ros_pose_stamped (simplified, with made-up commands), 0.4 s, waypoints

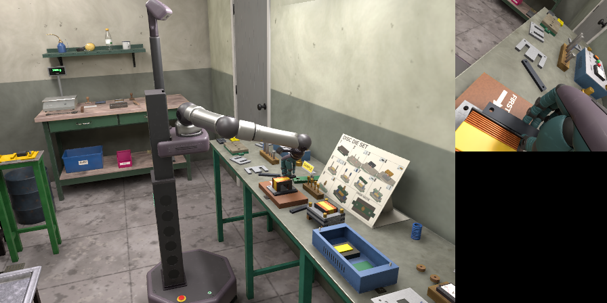R 492 -256 923, -4 0 -100, -4 100 0, 15, tips 15 29 124, 21 59 126, 4 60 125, -13 60 122, -28 56 109. Base. Camera -168 -1754 1625, 22 92 -33, 97 -25 -4
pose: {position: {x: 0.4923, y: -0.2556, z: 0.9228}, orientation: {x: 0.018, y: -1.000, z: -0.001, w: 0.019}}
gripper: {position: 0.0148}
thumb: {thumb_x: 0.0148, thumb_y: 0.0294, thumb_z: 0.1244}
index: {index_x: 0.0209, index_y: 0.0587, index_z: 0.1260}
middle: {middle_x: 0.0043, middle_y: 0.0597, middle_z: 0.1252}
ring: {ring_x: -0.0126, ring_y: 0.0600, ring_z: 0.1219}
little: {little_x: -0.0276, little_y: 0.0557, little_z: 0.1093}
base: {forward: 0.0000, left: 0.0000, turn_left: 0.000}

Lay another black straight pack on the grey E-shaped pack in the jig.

pose: {position: {x: 0.4923, y: -0.2594, z: 0.9095}, orientation: {x: 0.018, y: -1.000, z: 0.001, w: 0.020}}
gripper: {position: 0.0005}
thumb: {thumb_x: 0.0162, thumb_y: 0.0498, thumb_z: 0.1179}
index: {index_x: 0.0200, index_y: 0.0450, index_z: 0.1209}
middle: {middle_x: 0.0041, middle_y: 0.0552, middle_z: 0.1231}
ring: {ring_x: -0.0122, ring_y: 0.0585, ring_z: 0.1206}
base: {forward: 0.0000, left: -0.0003, turn_left: 0.000}
